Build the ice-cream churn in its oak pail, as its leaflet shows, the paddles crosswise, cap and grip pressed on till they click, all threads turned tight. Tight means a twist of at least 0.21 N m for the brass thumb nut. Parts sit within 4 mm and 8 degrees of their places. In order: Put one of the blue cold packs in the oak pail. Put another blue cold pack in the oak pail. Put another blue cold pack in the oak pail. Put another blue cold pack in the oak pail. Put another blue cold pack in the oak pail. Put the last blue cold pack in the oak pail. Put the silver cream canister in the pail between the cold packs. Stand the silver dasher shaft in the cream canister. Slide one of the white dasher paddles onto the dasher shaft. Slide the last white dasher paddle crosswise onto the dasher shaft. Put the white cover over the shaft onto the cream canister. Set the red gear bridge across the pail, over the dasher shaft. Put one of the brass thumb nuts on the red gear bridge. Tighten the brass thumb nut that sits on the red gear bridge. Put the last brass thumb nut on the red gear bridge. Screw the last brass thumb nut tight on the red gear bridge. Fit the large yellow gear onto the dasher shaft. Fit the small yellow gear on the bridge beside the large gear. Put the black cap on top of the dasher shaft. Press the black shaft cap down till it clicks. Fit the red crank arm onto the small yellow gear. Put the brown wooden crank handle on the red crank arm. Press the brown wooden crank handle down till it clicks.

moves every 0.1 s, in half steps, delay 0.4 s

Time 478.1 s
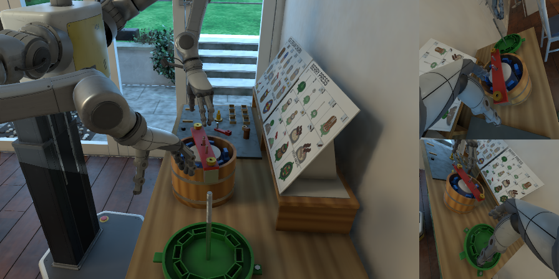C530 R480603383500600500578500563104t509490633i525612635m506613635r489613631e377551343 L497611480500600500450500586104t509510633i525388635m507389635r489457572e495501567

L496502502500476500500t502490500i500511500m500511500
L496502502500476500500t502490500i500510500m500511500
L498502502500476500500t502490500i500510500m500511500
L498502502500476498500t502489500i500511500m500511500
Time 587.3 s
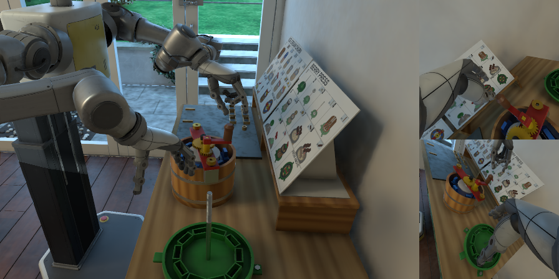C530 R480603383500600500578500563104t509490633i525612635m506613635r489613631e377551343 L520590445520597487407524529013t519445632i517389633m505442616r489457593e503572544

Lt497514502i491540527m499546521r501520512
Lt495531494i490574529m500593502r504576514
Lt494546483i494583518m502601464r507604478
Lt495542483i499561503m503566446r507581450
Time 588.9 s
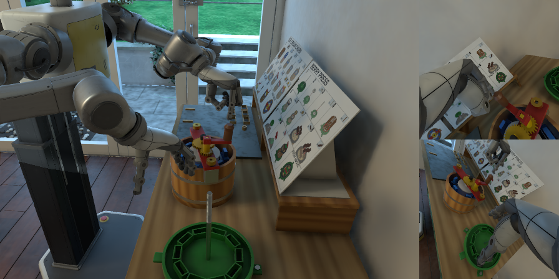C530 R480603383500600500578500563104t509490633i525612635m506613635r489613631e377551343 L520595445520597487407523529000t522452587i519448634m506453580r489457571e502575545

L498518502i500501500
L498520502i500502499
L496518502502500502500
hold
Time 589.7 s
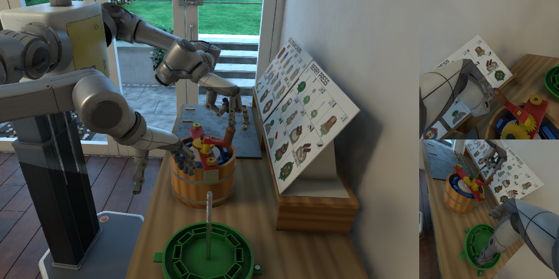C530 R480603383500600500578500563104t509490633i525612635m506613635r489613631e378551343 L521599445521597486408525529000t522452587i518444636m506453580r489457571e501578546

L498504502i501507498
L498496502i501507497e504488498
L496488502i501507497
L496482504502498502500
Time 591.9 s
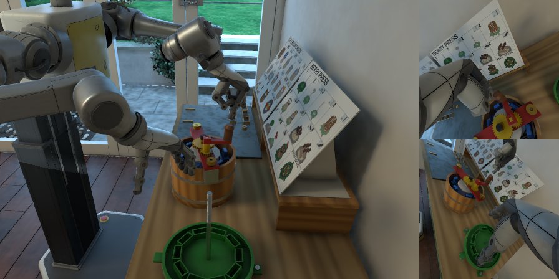C530 R480603383500600500578500563104t509490633i525612635m506613635r489613631e377551343 L521592443492600498402492482000t522452587i518448635m506453580r489457571e502557528

Lt495530501
Lt498513498
hold
Lt501497500i500499499
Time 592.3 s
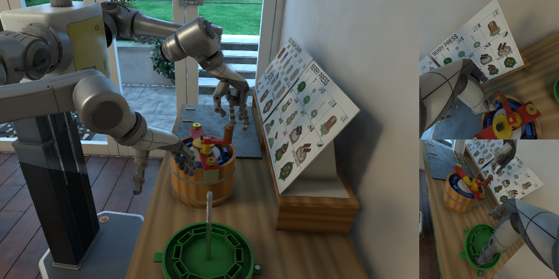C530 R480603383500600500578500563104t509490633i525612635m506613635r489613631e377551343 L521592443492600498402492483018t516469626i516416639m506453580r489457571e502557528

L498504504t501493501i500502500e500496498
L498510504t502490501i500505500e502488502
L498514502t502490500i500506499e502486502
L498514502t502490500e502486504
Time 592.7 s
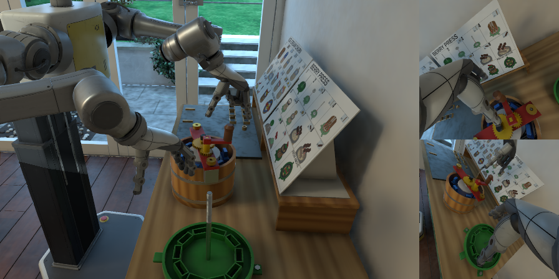C530 R480603383500600500578500563104t509490633i525612635m506613635r489613631e377551343 L521592443492600498402492483071t509510633i516392636m506453580r489457571e502557528

L498512502t502490500e500492502
L498512502t502490500i500503499e500492502
L498514502500502500500t502489500i500507500e502486504
L498514504t502490500i500510500e502488502
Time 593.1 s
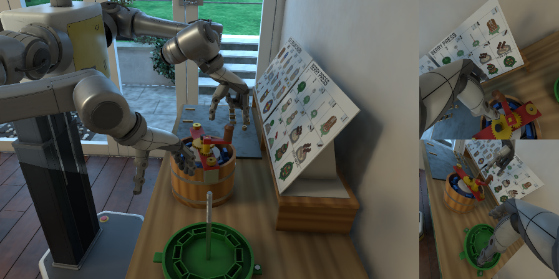C530 R480603383500600500578500563104t509490633i525612635m506613635r489613631e377551343 L521595443492600498402492483055t511498634i517402637m506453580r489457571e503556529

L498512504t502490500i500511500e500492498
L498510502t501493500i499511500e500486498
L496514502t500499500i500510500e500486500
L498512502t500501500i500505500e500488498
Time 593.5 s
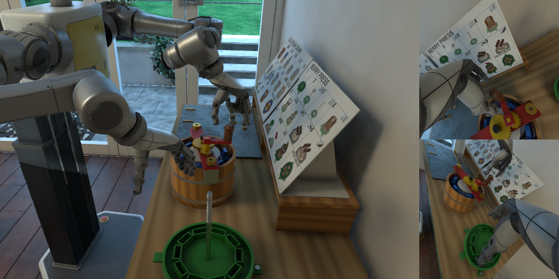C530 R480603383500600500578500563104t509490633i525612635m506613635r489613631e377551343 L521598443492600498402492483040t513485634i517407636m506453580r489457571e503553530

L498512502498502500500t500499500i500504500
L498514504i500502500
L498514504t500497500i500506499
L498512504t500499500i500501500
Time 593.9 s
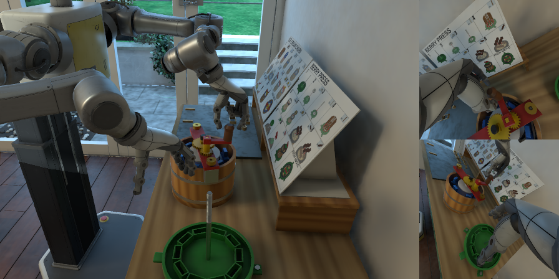C530 R480603383500600500578500563104t509490633i525612635m506613635r489613631e377551343 L521601443492600498402492484026t514479634i516420636m506453580r489457571e503551530

L498508502
hold
L498498502
Lt500499500i499503500
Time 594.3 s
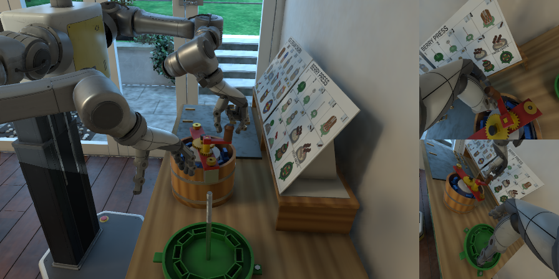C530 R480603383500600500578500563104t509490633i525612635m506613635r489613631e377551343 L521604443492600497402492484023t514477634i517424635m506453580r489457571e504551531

Lt501496500i500506500
Li500506500
Lt501496500i500507499
Lt501496500i500507499
Lt501496500i500506500
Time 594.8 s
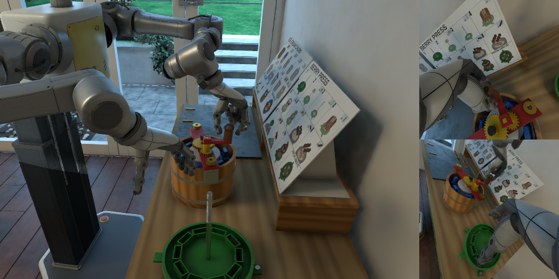C530 R480603383500600500578500563104t509490633i525612635m506613635r489613631e377551343 L521605443492600497402492484022t514477634i516423636m506453580r489457571e504552531

Lt500496500
Lt501496500i500499500
Lt500496499i501505498
Lt501489497i502513496m500500497r500499497
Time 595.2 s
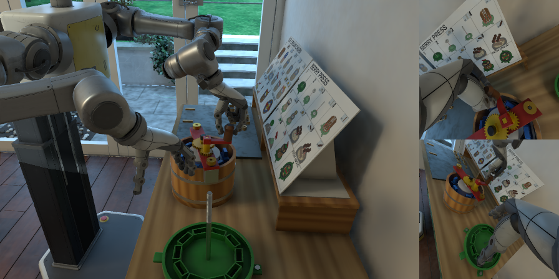C530 R480603383500600500578500563104t509490633i525612635m506613635r489613631e377551343 L521605443492600497402492484013t515471634i517431635m506453580r489457571e504552531

Lt501483494i503520493r500500497
Lt502481494i503519493m500500497r500500497
Lt502480494i503519493m500500497r500500497
Lt502481494m500500497r500500497
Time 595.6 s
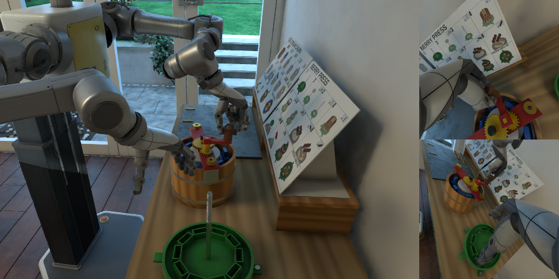C530 R480603383500600500578500563104t509490633i525612635m506613635r489613631e377551343 L521605443492600497402492484011t515469634i517432635m506453580r489457571e504552531

Lt502481494m500500497r500500497
Lt502481494m500500497r500499497
Lt502481494m500500497r500499497
Lt502481494m500500497r500499497
L498496504500498498500t502481494m500500497r500499497
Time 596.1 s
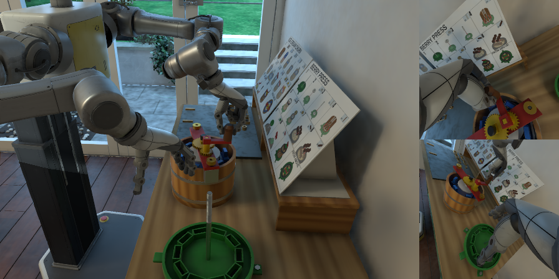C530 R480603383500600500578500563104t509490633i525612635m506613635r489613631e377551343 L521605443492600497402492484010t515469634i517434635m507452575r489456566e504552531

L496496504502496496500t502481494m500500497
L496496504502496496500t502481494m500500497r500499499
L496496504500496496500t502481494m500499498r500499499
L496496504500494496500t502481494e498486490
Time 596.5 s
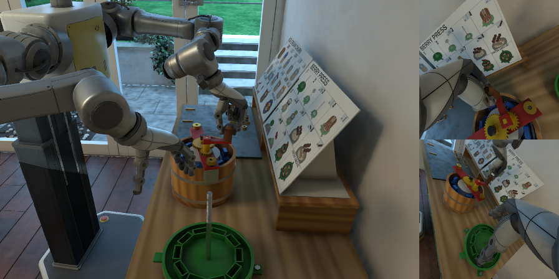C530 R480603383500600500578500563104t509490633i525612635m506613635r489613631e377551343 L521605443492600497402492484009t515469634i517434635m507452572r489455563e504552531

L496496506502494496500t502481494e499476486
L496494506502494496500t502481494
L496494504500496496500t502481494e498482490
L496496504500498498500t502481494e500484492
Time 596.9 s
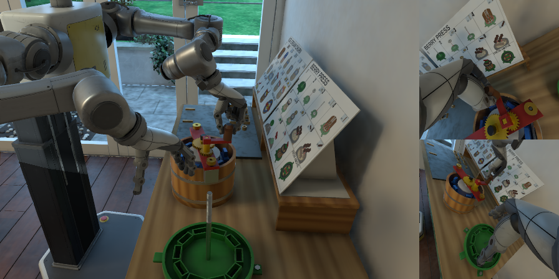C530 R480603383500600500578500563104t509490633i525612635m506613635r489613631e377551343 L521605444495600498402494482010t515469634i517434635m507452568r489454561e503552530

Lt502481494
L498496502t502481494
Lt502481494
Lt502481494
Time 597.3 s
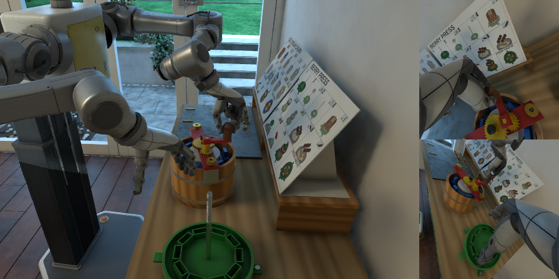C530 R480603383500600500578500563104t509490633i525612635m506613635r489613631e377551343 L521604444498600499403497478010t515469634i517434635m507451568r489454560e503548529

L498496504t502481494
Lt502481494
Lt502481494
L498496502t502481494
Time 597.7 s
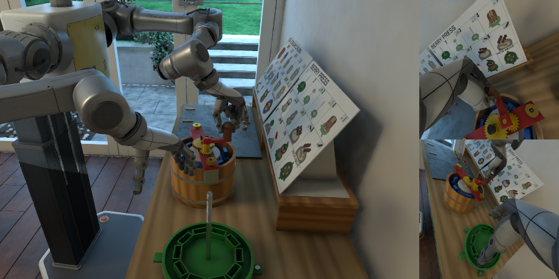C530 R480603383500600500578500563104t509490633i525612635m506613635r489613631e378551343 L521604444498600499403498477010t515469634i517434635m507451568r489454560e503546528

Lt502481494
L500498502500500502500t502481494
L500500504500500506500t502481494
L502502504498500506500t502481494
L502502504498500506500t502481494
L502502504498500506500t502481494
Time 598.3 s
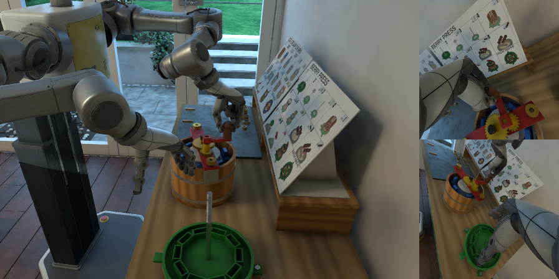C530 R480603383500600500578500563104t509490633i525612635m506613635r489613631e377551343 L521604444498600499403498477010t515469634i517434635m507451568r489454560e503546528

L502500504500500506500t502481494
L502500504500500504500t502481494
L500498502t501485496i502514495
Lt500495499i500505499
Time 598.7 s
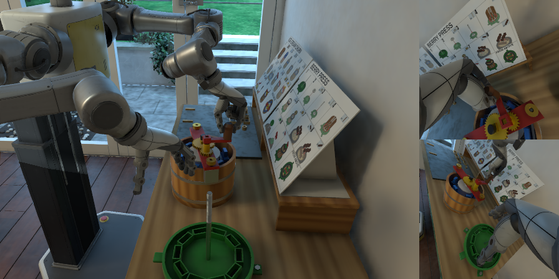C530 R480603383500600500578500563104t509490633i525612635m506613635r489613631e377551343 L521604444493600498403493477010t515469634i517434635m507451568r489454560e503547529

Lt500501500i500499500
hold
Li500499500
Lt500500499i500499500
Lt500502500i500497500
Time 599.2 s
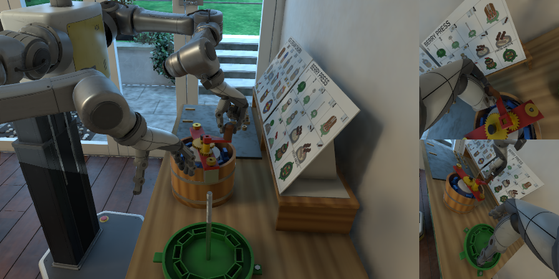C530 R480603383500600500578500563104t509490633i525612635m506613635r489613631e377551343 L521605444491600498403490477010t515469634i517434635m507451568r489454560e503547530

Lt499507500i500492500m500501503r500501503
Lt499508500i500491500m500501504r500501506
Lt499505500i499492500m500501508r500501506
Lt500501500m500501508r500501506
Lm500500506r500501505
Lr500501504
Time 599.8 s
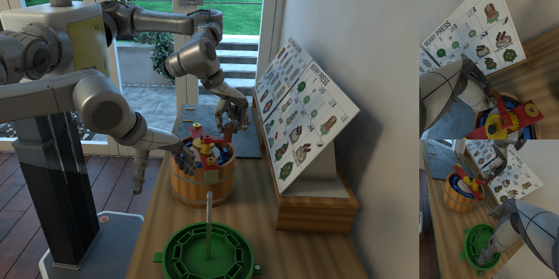C530 R480603383500600500578500563104t509490633i525612635m506613635r489613631e377551343 L522605444491600498403491477015t515472634i517431635m507451568r489454560e503547530

Lm500500502r500501503
Lm500500502
hold
hold
